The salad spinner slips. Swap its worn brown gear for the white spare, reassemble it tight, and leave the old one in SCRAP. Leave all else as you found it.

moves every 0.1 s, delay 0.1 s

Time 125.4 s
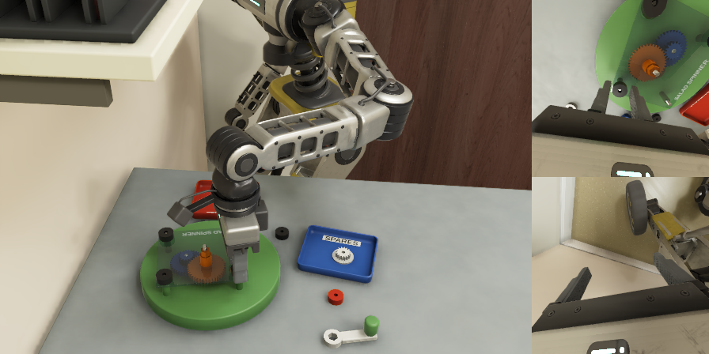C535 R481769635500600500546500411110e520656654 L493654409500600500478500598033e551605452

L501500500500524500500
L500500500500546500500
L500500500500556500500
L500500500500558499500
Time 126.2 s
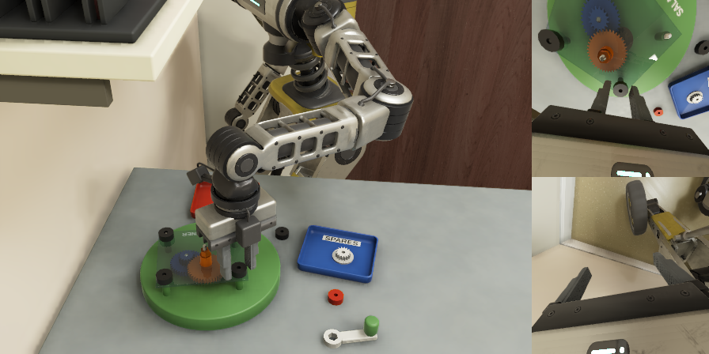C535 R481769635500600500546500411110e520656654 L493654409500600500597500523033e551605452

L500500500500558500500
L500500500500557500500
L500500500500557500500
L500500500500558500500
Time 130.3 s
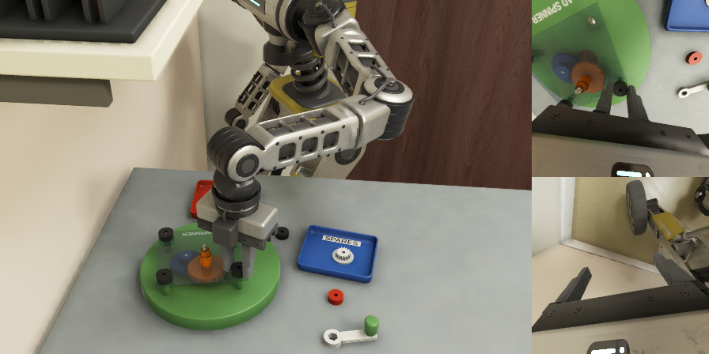C535 R481769635500600500546500411110e520656654 L493654408500600500597500475024e551605452

L500499500500442500500
L500499500500443500500
L500499500500443500500
L500500500500442500500
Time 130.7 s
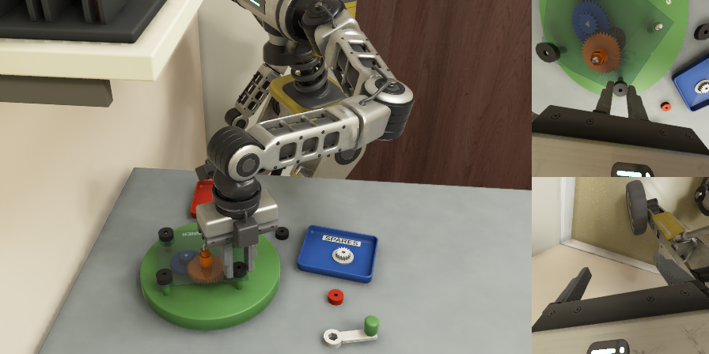C535 R481769635500600500546500411110e520656654 L494654409499600500582501558024e551605452

L499500500500442500500
L499500500500442500500
L499500500500443500500
L500500500500456500500
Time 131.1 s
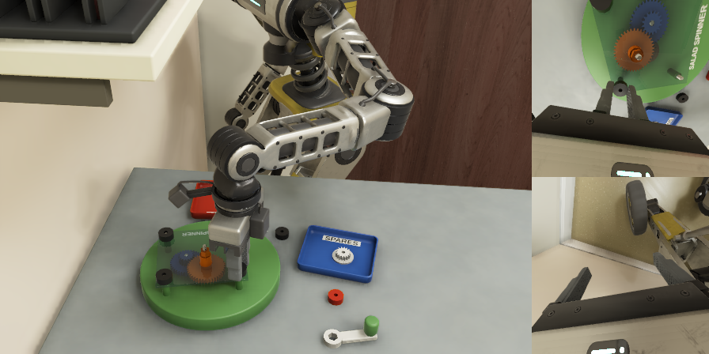C535 R481769635500600500546500411110e520656654 L493654408500600499497501600024e551606452

L500500500500478500500
hold
hold
L500500500500500500510
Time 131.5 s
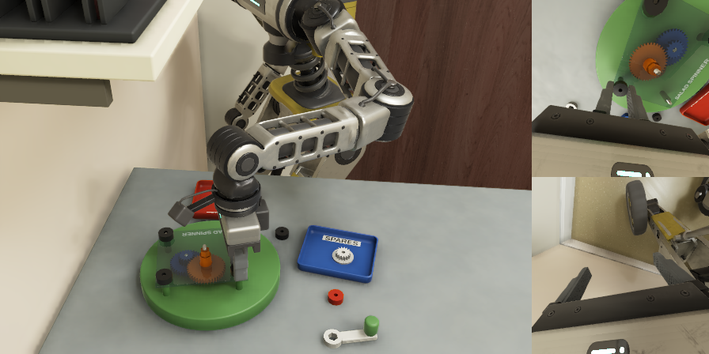C535 R481769635500600500546500411110e520656654 L493654409500600499478500598024e551606452

L500500500500500500509
hold
hold
L500500500500504500500
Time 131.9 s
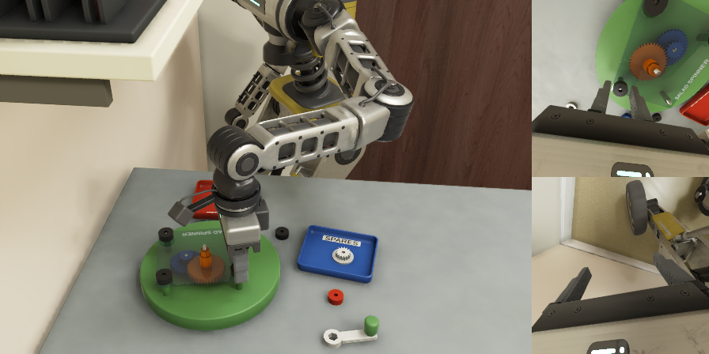C535 R481769635500600500546500411110e520656654 L493654408500600499478500598033e551606452

L500499500500525500500
L500499500500546500500
L500500500500555500500
L500500500500557500500e500496499
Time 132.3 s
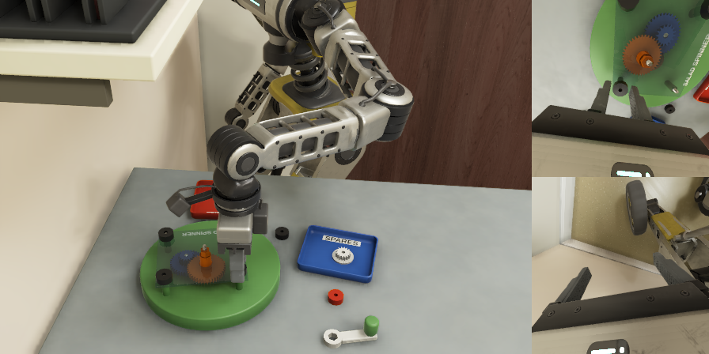C535 R481769635500600500546500411110e520656654 L493654409500600500524500597033e551606452

L500500500500558500500
L500500500500558500500
L500501500500558500500
L500500500500558500500
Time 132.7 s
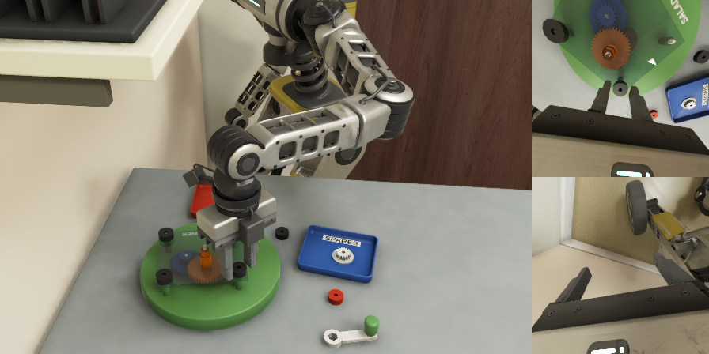C535 R481769635500600500546500411110e520656654 L493654409500600500590500544033e551605452

L500500500500557500500
L500500500500557500500
L500500500500558500500
L500500500500558500500
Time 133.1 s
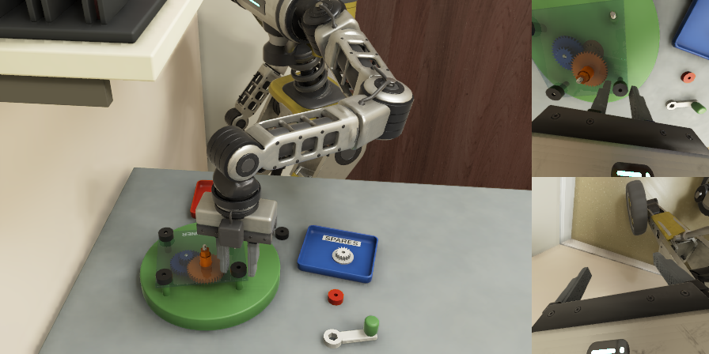C535 R481769635500600500546500411110e520656654 L493654409500600500591500459033e551605452

L500500500500557500500
L500500500500557500500
L500500500500558500500
L500500500500558500500
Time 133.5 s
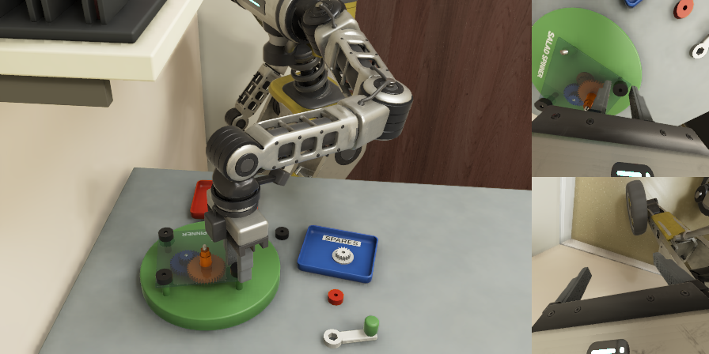C535 R481769635500600500546500411110e520656654 L493654409500600500528500404033e551605452

L500500500500557500500
L500500500500557500500
L500500500500558500500
L500500500500558500500
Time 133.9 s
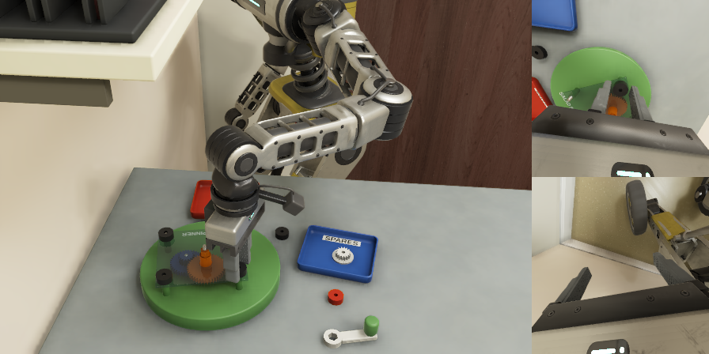C535 R481769635500600500546500411110e520656654 L493654409500600500444500417033e551605452

L500500500500557500500
L500500500500557500500
L500500500500558500500
L500500500500554500500
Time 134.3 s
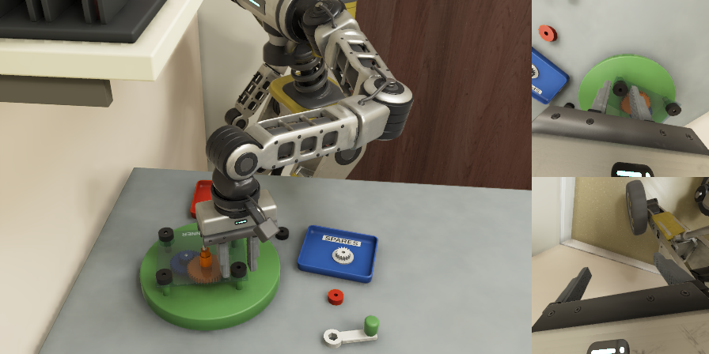C535 R481769635500600500546500411110e520656654 L493654409500600500400500501033e551605452

L500500500500533500500
L500500500500512500500
hold
hold
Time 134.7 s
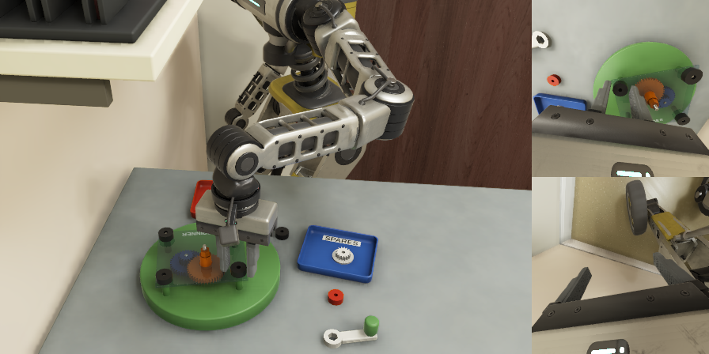C535 R481769635500600500546500411110e520656654 L493654409500600499405500531033e551605452

L500500500500499500467
Le501497500
hold
hold
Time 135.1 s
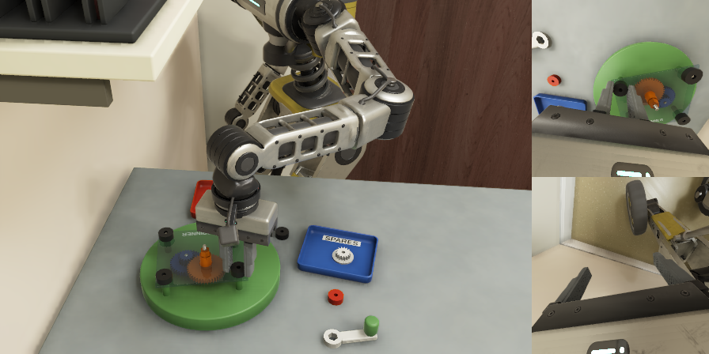C535 R481769635500600500546500411110e520656654 L493654409500600499405500530024e551604452

L500500500501496500500
L500500500501476500500
L500500500500454500500
L500500500500445500500
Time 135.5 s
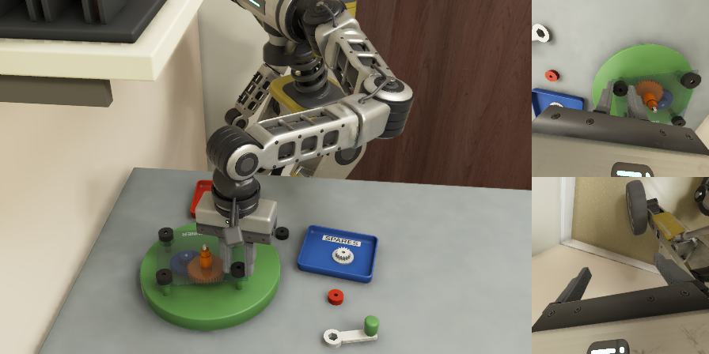C535 R481769635500600500546500411110e520656654 L493654409500600500400500505024e551604452

L500500500500443500500
L500500500500442500500
L500500500500442500500
L500500500500442500500
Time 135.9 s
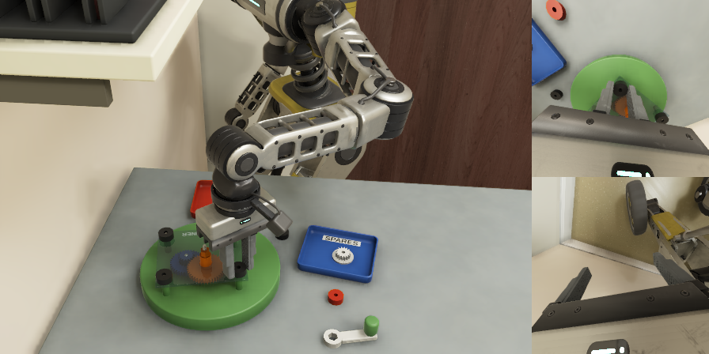C535 R481769635500600500546500411110e520656654 L493654409500600500440500420024e551605452

L500500500500442500500
L500500500500443500500
L500499500500443500500
L500499500500442500500
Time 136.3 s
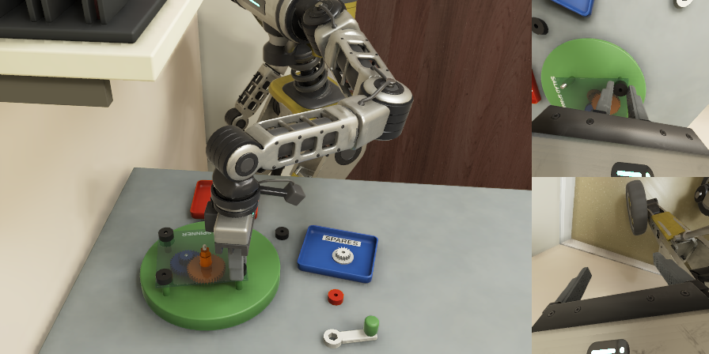C535 R481769635500600500546500411110e520656654 L493654408500600500511500401024e551605452

L500499501500442500500
L500499501500442500500e500496499
L500499500500443500500
L500499500500443500500
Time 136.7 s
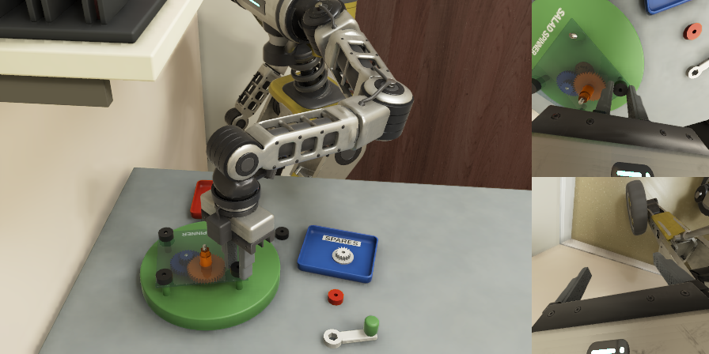C535 R481769635500600500546500411110e520656654 L493654409500600500589500454024e551604452

L500500500500442500500
L500500500500442500500
L500500500500442500500
L500500500500442500500
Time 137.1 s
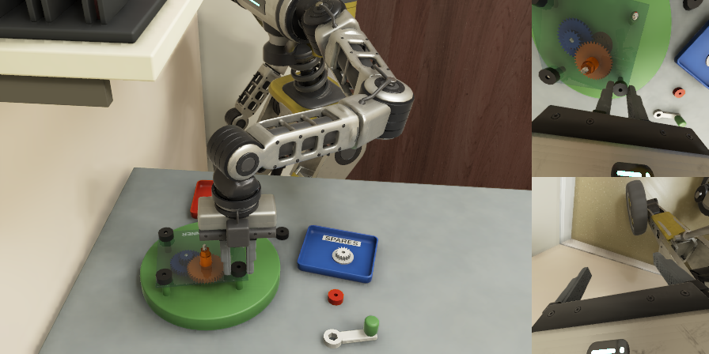C535 R481769635500600500546500411110e520656654 L493654409500600500592500539024e551605452

L500500500500443500500
L499500500500443500500
L499500500500442500500
L499500500500442500500
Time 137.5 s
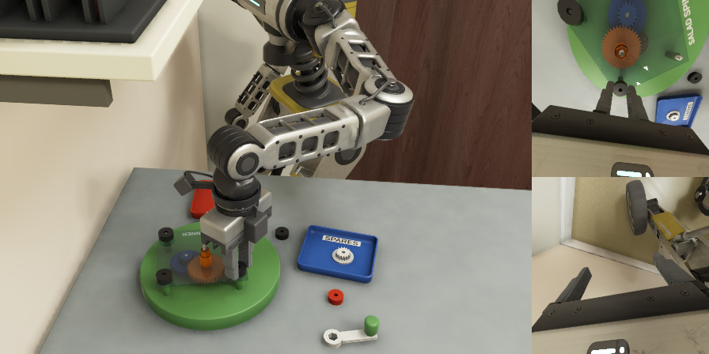C535 R481769635500600500546500411110e520656654 L494654409500600500540500592024e551605452

L500500500500447500500
L500500500500467500500
L499500500500488500500
hold
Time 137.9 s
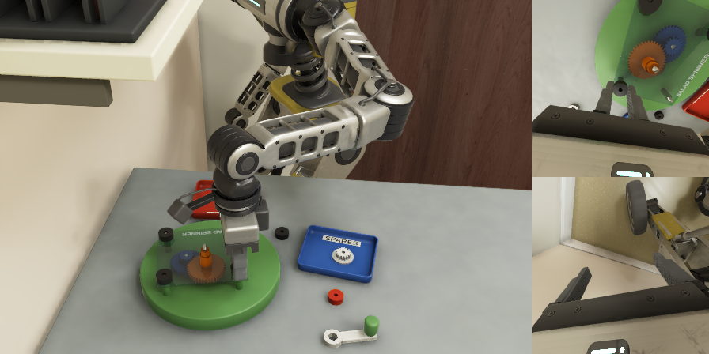C535 R481769635500600500546500411110e520656654 L494654409500600500479500598024e551605452

hold
L499500500500500500510
L499500500500500500509
hold
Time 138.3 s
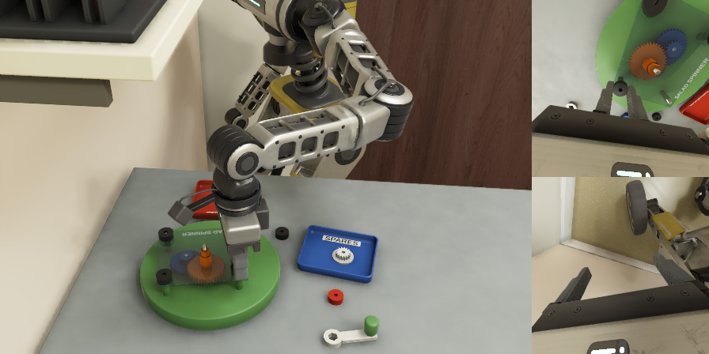C535 R481769635500600500546500411110e520656654 L493654409500600500478500598034e551605452

hold
L501500500500504500500
L501500500500524500500
L500500500500546500500
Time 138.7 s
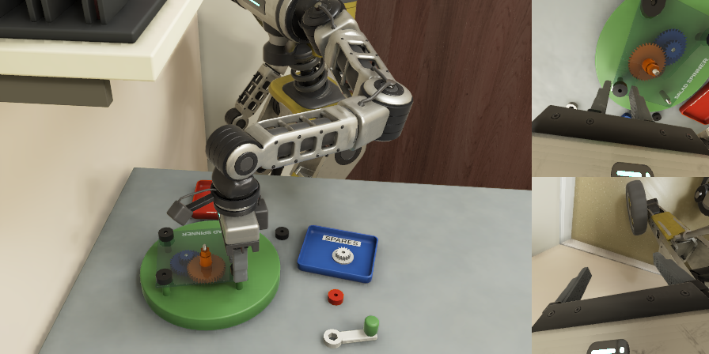C535 R481769635500600500546500411110e520656654 L493654409500600500493500600033e551605452

L500500500500556500500
L500500500500557500500
L500500500500557500500
L500500500500558500500
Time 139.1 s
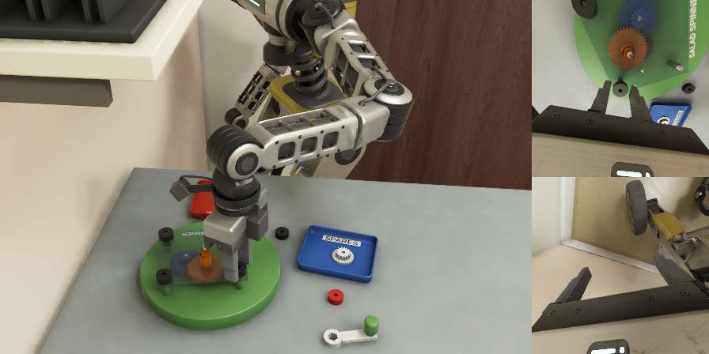C535 R481769635500600500546500411110e520656654 L493654409500600500563500578033e551605452

L500500500500558500500
L500500500500558500500
L500500500500558500500
L500500500500557500500
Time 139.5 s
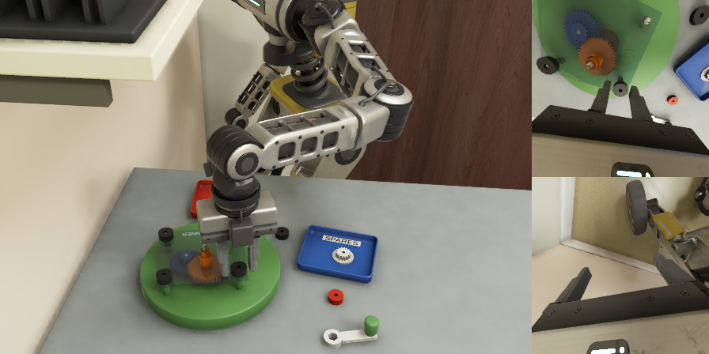C535 R481769635500600500546500411110e520656654 L493654409500600500600500501033e551605452

L500500500500557500500e500495499
L500500500500558500500
L501499500500558500500
L500500500500557500500
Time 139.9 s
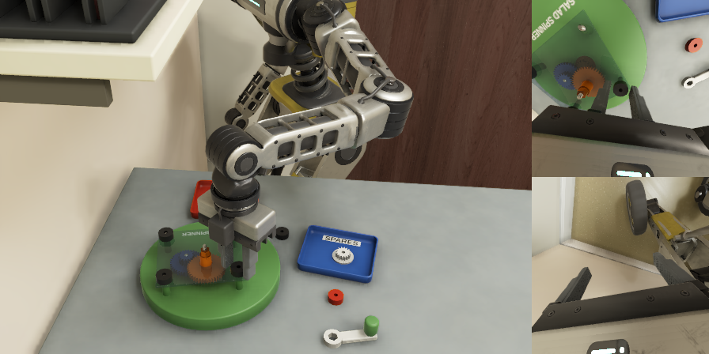C535 R481769635500600500546500411110e520656654 L493654409500600500557500418033e551604452

L500500500500557500500
L500501500501558500500
L500500500501558500500
L500500500500557500500
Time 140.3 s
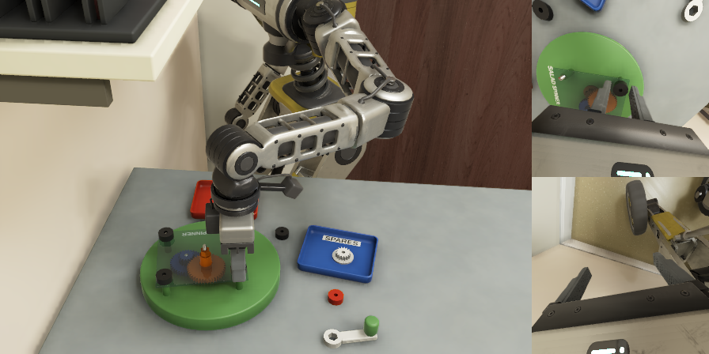C535 R481769635500600500546500411110e520656654 L493654409500600501473501404033e551604452

L500500500500557500500
L500500500500558500500
L500500500500558501500
L500500500500557500500
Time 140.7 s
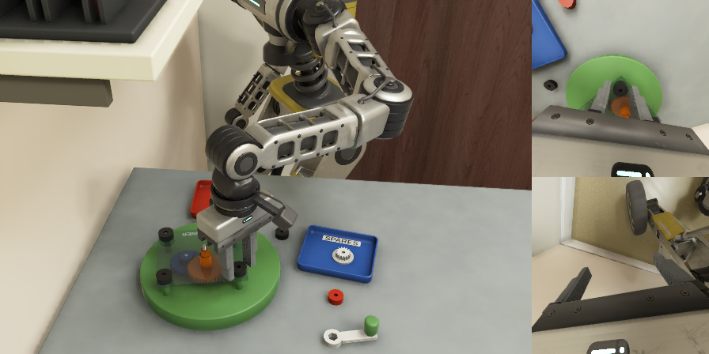C535 R481769635500600500546500411110e520656654 L493654409500600500409500458033e551604452

L500500500500557500500
L499500500500554500500
L500500500500534500500
hold
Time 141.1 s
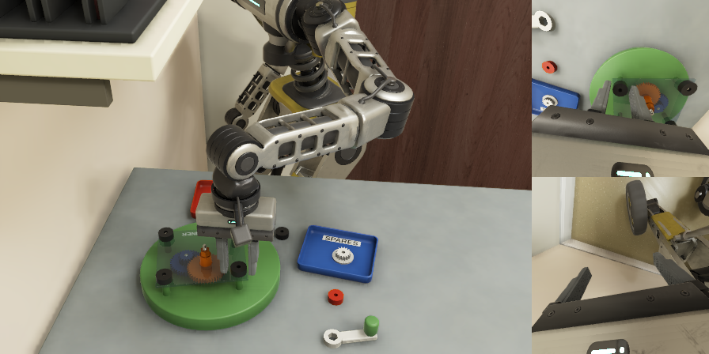C535 R481769635500600500546500411110e520656654 L493654409500600500403500526033e551604452

hold
L500500500500500500500
hold
L500500500500500500467
hold
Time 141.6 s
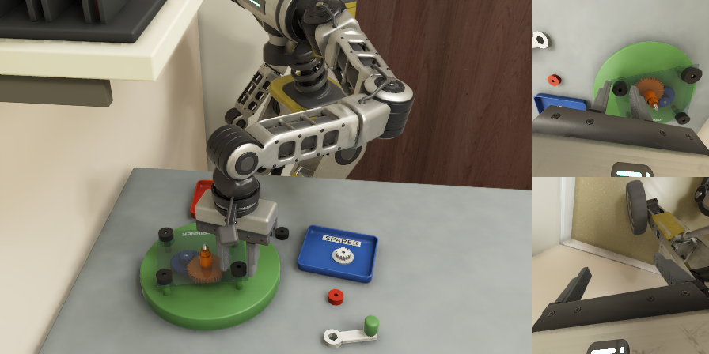C535 R481769635500600500546500411110e520656654 L493654409500600500405500530025e551604452

hold
hold
L500500500500496500500
L500500500500476500500
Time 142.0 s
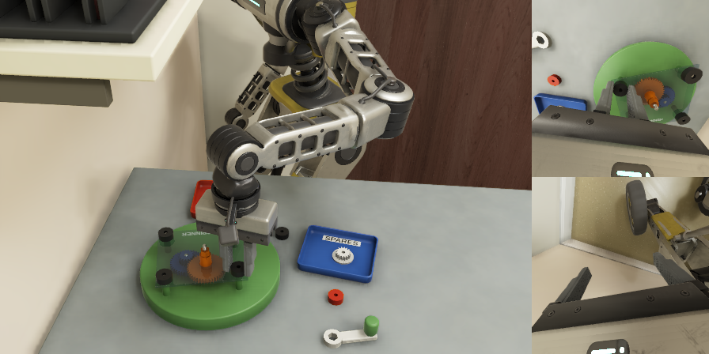C535 R481769635500600500546500411110e520656654 L493654409500600500403500523024e551604452

L500500500500454500500
L500500500500444500500
L500500500500442500500
L500500500500442500500
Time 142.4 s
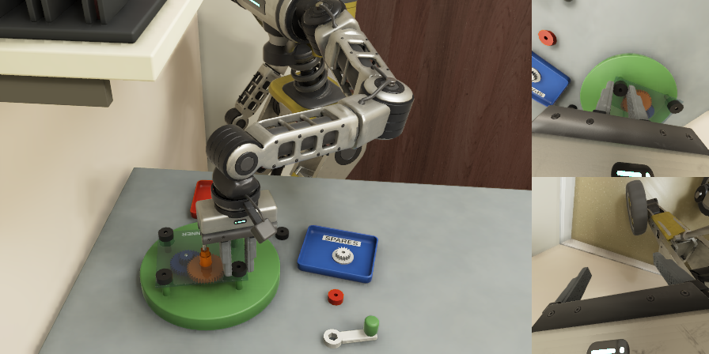C535 R481769635500600500546500411110e520656654 L493654409500600500417500444024e551605452

L500500500500443500500
L500500500500443500500
L500500500500442500500
L500500500500442500500e501497500
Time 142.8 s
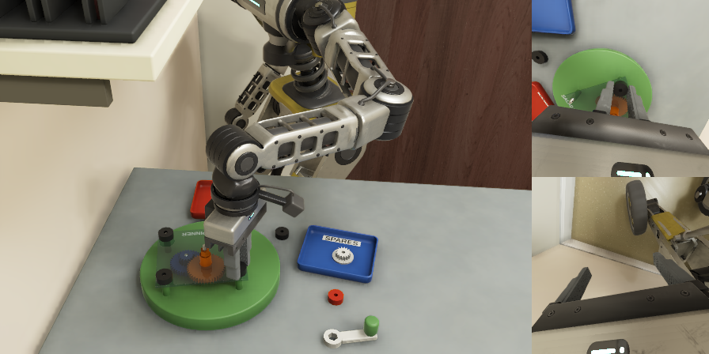C535 R481769635500600500546500411110e520656654 L493654409500600500479500402024e551605452

L500500500500442500500
L500500500500443500500
L500500500500443500500
L500500500500442500500
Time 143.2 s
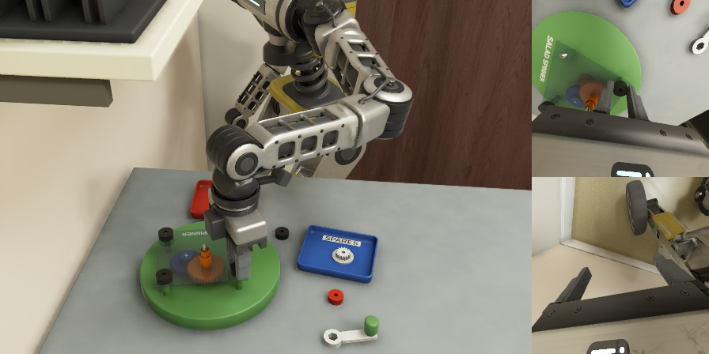C535 R481769635500600500546500411110e520656654 L493654409500600500570500428024e551605452

L500500500500442500500
L500499500500442500500
L500499500500443500500
L500499500500443500500
